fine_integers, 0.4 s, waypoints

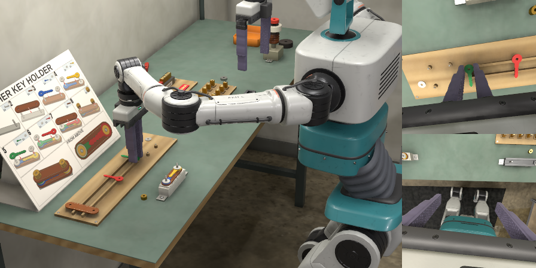R 304 27 266, 0 0 -100, 0 -100 0, 128. L 533 298 29, 0 0 -100, -12 99 0, 21. Base. Camera -460 1591 963, 45 -75 -47, -86 -50 -3
30365,2706,26621,-31413,8,0,12800,53344,29758,2897,-1897,31352,24,2107,0,0,0

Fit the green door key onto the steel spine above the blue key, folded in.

30380,2717,26619,-31414,7,2,12800,51734,30609,6516,632,31397,17,1516,12,2,-2
